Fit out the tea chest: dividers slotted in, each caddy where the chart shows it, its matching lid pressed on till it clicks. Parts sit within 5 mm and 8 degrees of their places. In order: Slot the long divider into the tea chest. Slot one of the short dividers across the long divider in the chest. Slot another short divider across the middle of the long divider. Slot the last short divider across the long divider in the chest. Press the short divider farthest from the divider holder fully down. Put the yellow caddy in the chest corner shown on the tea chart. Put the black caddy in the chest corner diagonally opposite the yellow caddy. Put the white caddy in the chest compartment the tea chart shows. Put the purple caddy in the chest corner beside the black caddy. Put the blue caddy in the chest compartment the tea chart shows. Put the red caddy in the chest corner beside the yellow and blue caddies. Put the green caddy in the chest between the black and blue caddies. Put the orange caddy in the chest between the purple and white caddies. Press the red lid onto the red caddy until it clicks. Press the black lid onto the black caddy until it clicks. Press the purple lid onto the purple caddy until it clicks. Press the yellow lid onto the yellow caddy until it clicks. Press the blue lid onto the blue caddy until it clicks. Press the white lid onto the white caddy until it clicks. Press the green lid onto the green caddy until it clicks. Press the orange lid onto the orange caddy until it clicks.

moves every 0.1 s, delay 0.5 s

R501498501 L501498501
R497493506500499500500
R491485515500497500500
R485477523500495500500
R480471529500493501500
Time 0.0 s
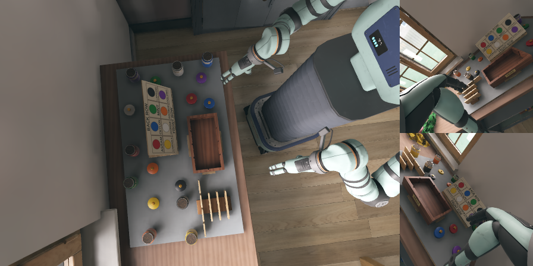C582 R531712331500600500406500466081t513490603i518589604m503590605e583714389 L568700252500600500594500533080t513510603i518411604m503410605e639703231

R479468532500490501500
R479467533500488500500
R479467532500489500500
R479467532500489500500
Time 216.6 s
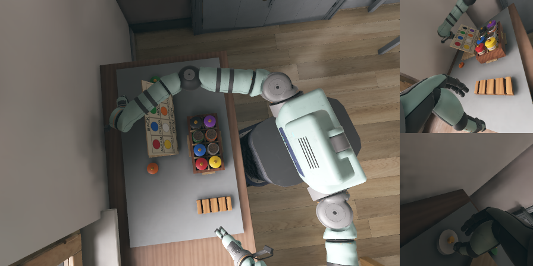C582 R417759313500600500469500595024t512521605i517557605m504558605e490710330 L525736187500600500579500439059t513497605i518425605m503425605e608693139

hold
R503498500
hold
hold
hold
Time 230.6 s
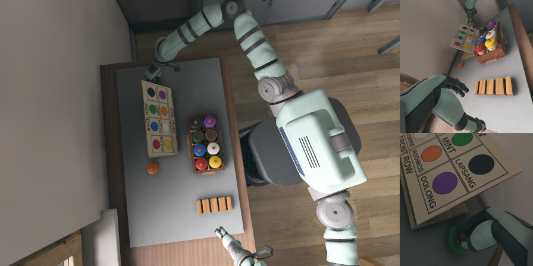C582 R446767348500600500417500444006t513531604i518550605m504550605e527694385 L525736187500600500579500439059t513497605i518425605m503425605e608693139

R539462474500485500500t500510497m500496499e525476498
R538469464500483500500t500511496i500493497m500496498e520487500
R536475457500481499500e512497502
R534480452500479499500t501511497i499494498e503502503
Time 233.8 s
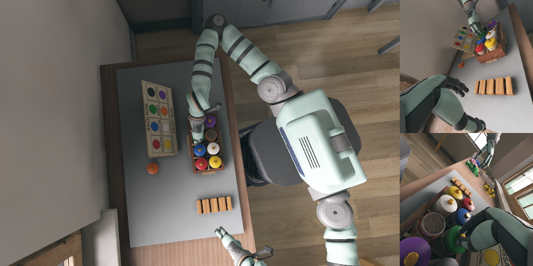C582 R496749283497600502493501400006t513531605i518549605m504550605e513706377 L525736187500600500579500439059t513497605i518425605m503425605e608693139

Rm500496498
Rt502512496
Rt501509497i500496499m500497499 L498498502t500497500i500502500m500503500
R499505501t501503499i500499500m500499500 L488499510500499500500t500492500i500508500m500508500
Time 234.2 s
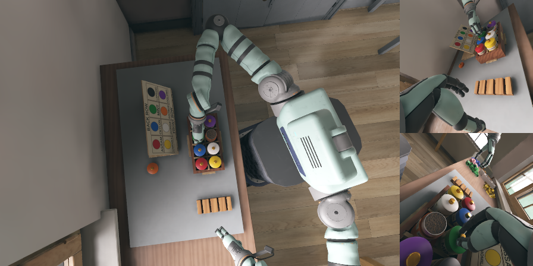C582 R496749283496600502493501400006t512531605i518549605m504549605e513706377 L525736187500600500579500439059t513497605i518425605m503425605e607693139

R499503501t500499500i500501500m500501500 L476500519500498500500t500488500i500512500m500512500
R500501501t500499500i500502500m500502500 L464501528500496500500t500488500i500511500m500512500
R500499501t500498500i500503500m500503500 L457502535500494501500t500489500i500511500m500510500
R500498501t500497500i500503500m500503500 L454503538500492501500t500492500i500505500m500505500
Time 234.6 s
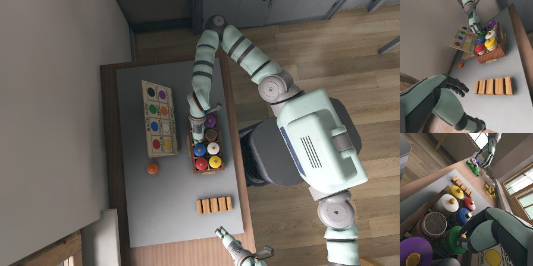C582 R496749283496600502493502400006t512530604i517549605m503549605e513706376 L525736187500600500579500439059t513497605i518425605m503425605e607693139

R501496501t500492500i500507500m500506500 L454503539500491501500t500497500i500505500m500504500
R501487501499499499500t500490500i500509501m500506500 L454503539500490501500t500501500i500501500m500501500
R499478501498497497500t500493500i500507501 L454504539500489501500t500496499i500505499m500503499
R490472502499493497500t500497500i500502500 L454506539500489502500t500498500i500501500m500501500
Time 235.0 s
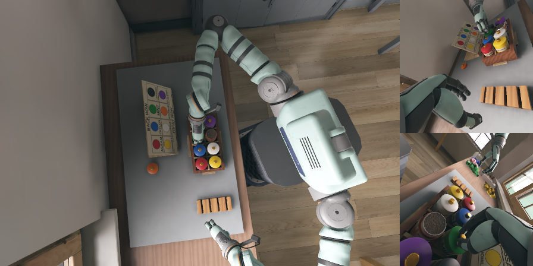C582 R496749282497600502493502400008t512529604i518550605m503550605e513706376 L512737196501600500582499443036t513486605i517436605m503437605e594696140

R480470503500487499500i500499500 L454508538500489502500t500495499i500503499m500502499
R466476504500480500500t501501500 L454509537500489501500t499500500i500499500m500499500
R455485505500477500500 L454510537500490501500t500501500
R453494505500479500500 L454513537500491502500
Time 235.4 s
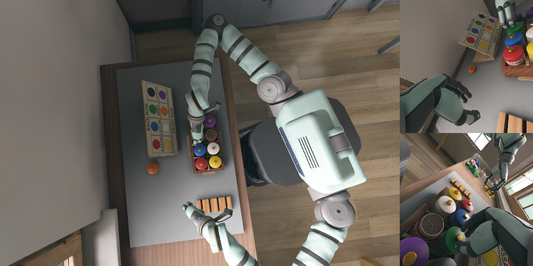C582 R496746283498600501494501400022t512522604i518557605m503556605e513705377 L491739213501600500589499455027t513481605i517442605m503442605e569699150

R458500505500484501500 L456515536500492502500
R468503504500491501500 L461518532500494502500
R478503503501496501500 L468522527500495502500
R490501501 L481524517
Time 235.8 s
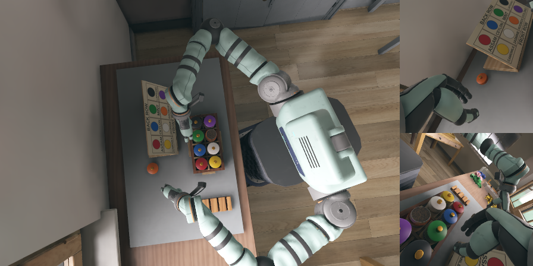C582 R484735284500600500518500402025t512520604i518558605m503557605e509705372 L470743230501600500595499470022t513478604i517444605m503443605e549700169

R498500500 L492522507
L498512501
L501503499
hold
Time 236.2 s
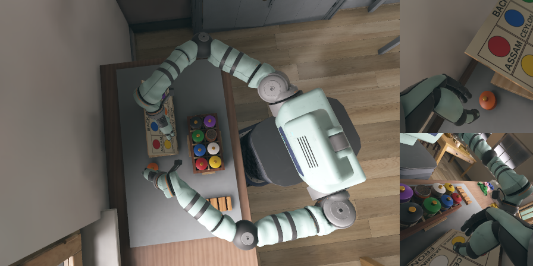C582 R466736286501600499538499407024t513521604i518557605m503557605e501710361 L450751245501600500598499480024t513479604i517443605m503442605e536705196

hold
hold
hold
R502498498 L503498498
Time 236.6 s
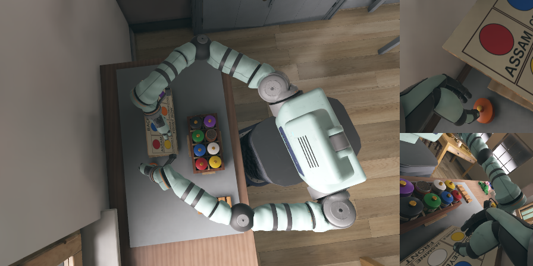C582 R464736286500600500538500408024t513521604i518557605m503557605e499711359 L446759248500600500598500481024t513479604i517443605m503442605e534711208

L504497498
hold
hold
hold
L502505500
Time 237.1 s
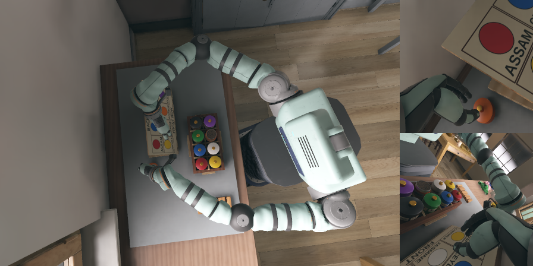C582 R464736287500600500538500408024t513521604i518557605m503557605e499711359 L446759248500600500598500482024t513479604i517443605m503442605e534711208

L501512501
L501515500
L502514499
L503510500
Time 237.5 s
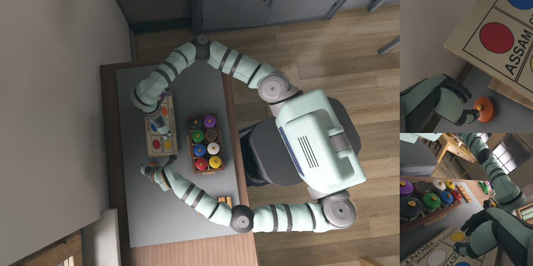C582 R464736286500600500538500408024t513521604i518557605m503557605e499711359 L446759248500600500598500482024t513479604i517443605m503442605e534711207

L503506499
hold
hold
hold
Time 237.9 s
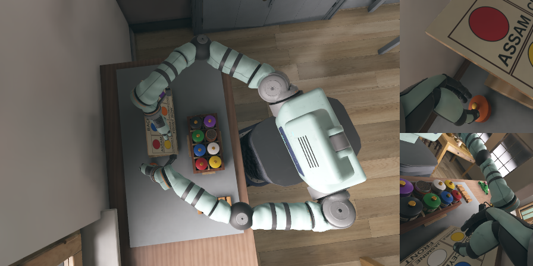C582 R464736286500600500538500408024t513521604i518557605m503557605e499711359 L446765248500600500598500482024t513479604i517443605m503442605e535714209

Lt500496500i500504500m500504500
hold
Lt500496500i500504500m500504500
Lt500496500i500504500m500504500
Li500504500m500504500
Lt500497500i500504500m500504500
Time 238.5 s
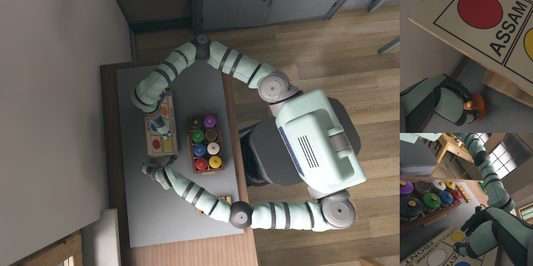C582 R464736286500600500538500408024t513521604i518557605m503557605e499711359 L446768248500600500598500482024t513479604i517443605m503442605e535716209

Lt500496500i500504500m500504500
Li500504500m500504500
Lt499500500i500502500m500505500
Lt500501500i500499500m500505500
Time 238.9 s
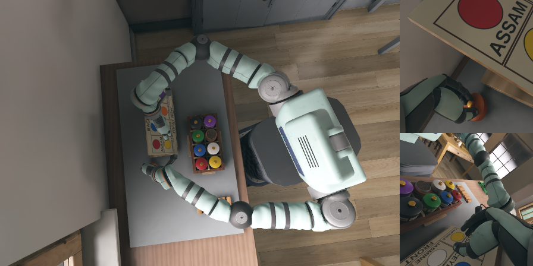C582 R464736286500600500538500408024t513521604i518557605m503557605e499711359 L446768248500600500598500482014t513474604i517448605m503447605e535716209

Lt500496499i500502499m501500500
Lt501490497i500505498m501500499
Lt500491498
Lt500494498i500504499m500501499
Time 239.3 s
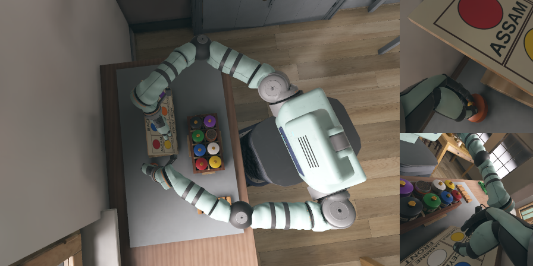C582 R464736286500600500538500408024t513521604i518557605m503557605e499711359 L446767248500600500598500482008t513472605i518451606m503452605e535716209

L504491499t500494498m500502499
L507479497t500493498i499505499e499487491
L517467494m500503499
L531461490t501492498i499506498
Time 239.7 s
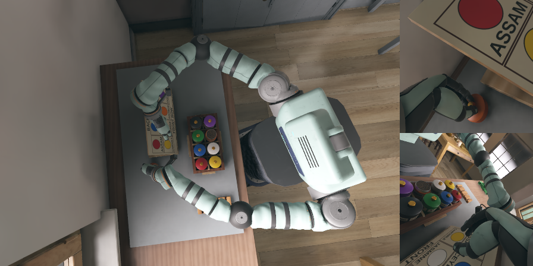C582 R464736286500600500538500408024t513521604i518557605m503557605e499711359 L446768248500600500598500482007t513471604i518452605m504452605e535716209

L544461488t501491497i500507497m500503498
L552464491t501490497m500503498
L556468497
L558471504e515472474
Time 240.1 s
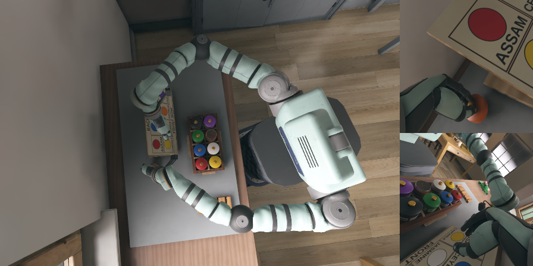C582 R464736286500600500538500408024t513521604i518557605m503557605e499711359 L448762247500600500598500482006t513471604i518452606m504452605e535713206

L557475512500500498500e512471486
L555477521
L551479531
L546483540
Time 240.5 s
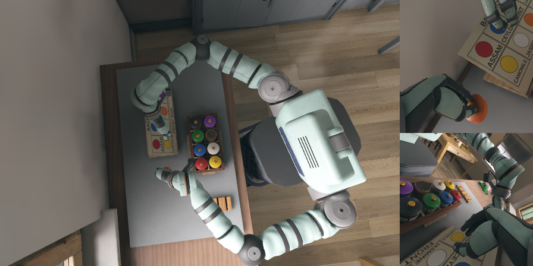C582 R464736286500600500538500408024t513521604i518557605m503557605e499711359 L467746244498600500598501482006t513471604i518453605m503452605e540701186

L539487547
L532491552
L524496551
L517503545
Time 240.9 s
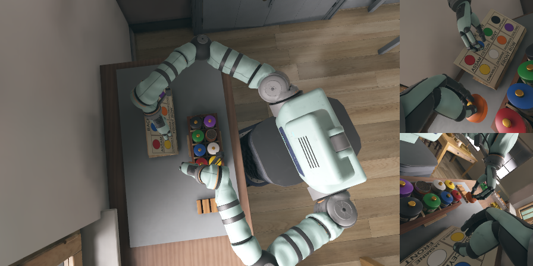C582 R464736286500600500538500408024t513521604i518557605m503557605e499711359 L491736251499600500598501482006t513471604i518453605m503452605e546688178

L510510532
L505515516
L502513505
L501506501
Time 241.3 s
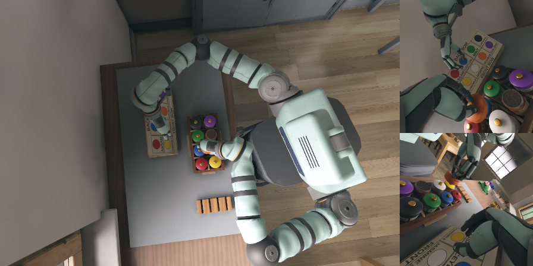C582 R464736286500600500538500408024t513521604i518557605m503557605e499711359 L506732272500600500598500482006t513471604i518453605m503452605e543677192

hold
Lt502490497
R502498500 L502498499
L502502499501500501500
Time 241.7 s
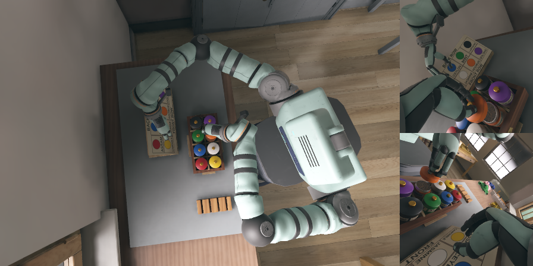C582 R464736286500600500538500408024t513521604i518557605m503557605e499711359 L510737284501600500598499482006t513471604i518453605m503452605e540677207

L502509499502500502500
L502514498502500501500
L502515499
L502513500
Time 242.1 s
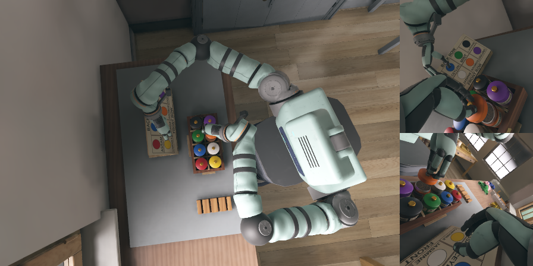C582 R464736286500600500538500408024t513521604i518557605m503557605e499711359 L510738285500600500598500482005t513471604i518453605m503452605e540678207

L501510500
L501507499
L502506499
L502506500
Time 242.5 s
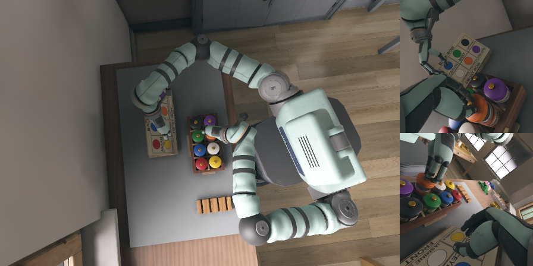C582 R464736286500600500538500408024t513521604i518557605m503557605e499711359 L510743284499600502598501482005t514471604i518452605m503452605e539681206

L501506500
L501506499
L501508499
L500509499500500500500
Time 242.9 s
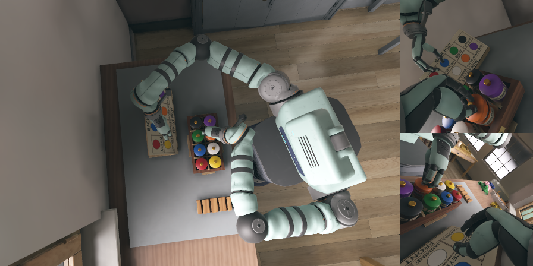C582 R464736286500600500538500408024t513521604i518557605m503557605e499711359 L510748284499600502598501482005t514471604i518452605m503452605e538684207

hold
hold
L500506500t500493498i499505498m500502499
L500503499t500498500i500502500m500501500
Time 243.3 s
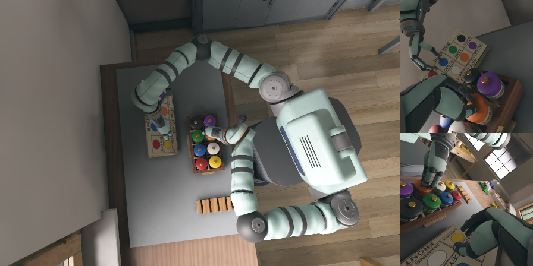C582 R465736286500600500538500408024t513521604i518557605m503557605e499711359 L510749285499600502598502482005t514470604i518452605m503452604e537686207

L501501499t500501500i500499500m500499500
L501499499t500501500i500499500m500498500
Lt500502500i500498500m500497500
L501497500t500502500i500497500m500497500
L502490500499500500500t500506500i500493500m500494500
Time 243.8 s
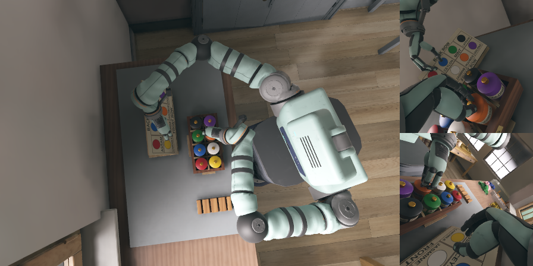C582 R465736286500600500538500408024t513521604i518557605m503557605e499711359 L510750285499600503598501482005t513470604i518452605m503452605e537686207

L502481500498500499500t500513500i500488500m500489500
L501471500498500499500t499517500i500484500m500484500
L501463500t499515500i500485500m500485500
L502462499
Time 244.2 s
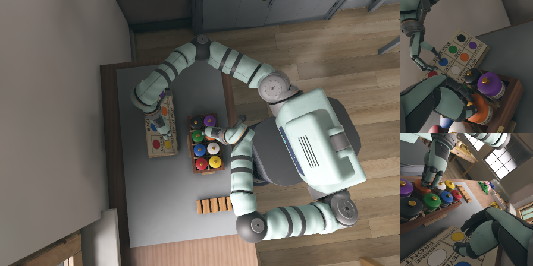C582 R464736286500600500538500408024t513521604i518557605m503557605e499711359 L510749284499600502598501482008t514472604i518451605m503450605e537686207

L502464499m500495500
L501470499
L501478499
L501488500
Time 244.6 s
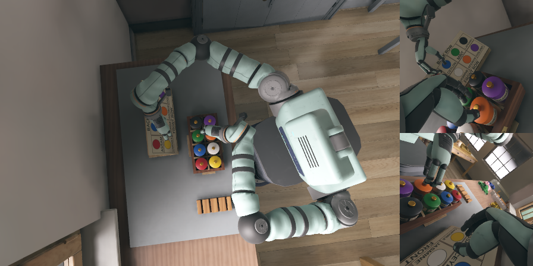C582 R464736286500600500538500408024t513521604i518557605m503557605e499711359 L510742285500600500598500482030t513482604i518440605m503440605e539680207

hold
hold
L502498499
hold
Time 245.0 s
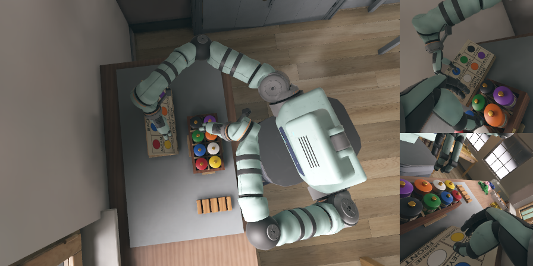C582 R464736286500600500538500408024t513521604i518557605m503557605e499711359 L510727284500600500598500482049t512491604i518430605m503430605e543672206

hold
hold
hold
hold
hold
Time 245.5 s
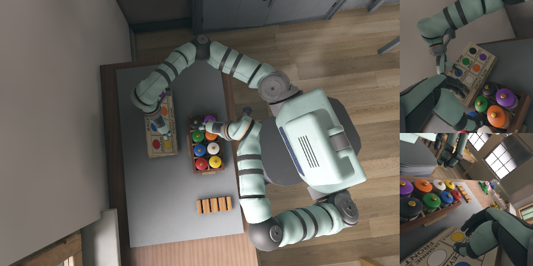C582 R464736286500600500538500408024t513521604i518557605m503557605e499711359 L510724285500600500598500482049t512492604i518430605m503430605e543670206

hold
hold
hold
hold
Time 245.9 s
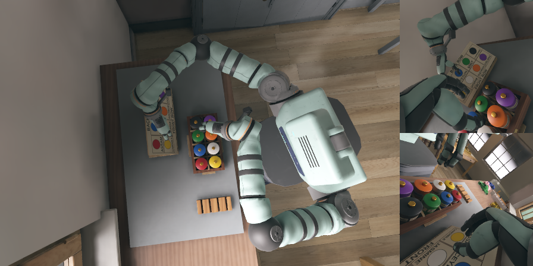C582 R464736286500600500538500408024t513521604i518557605m503557605e499711359 L510724284500600500598500482049t512492604i518430605m503430605e543670206

hold
hold
hold
hold
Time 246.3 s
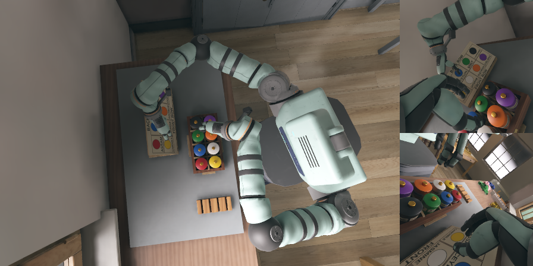C582 R464736286500600500538500408024t513521604i518557605m503557605e499711359 L510724284500600500598500482049t512492604i518430605m503430605e543670206

done
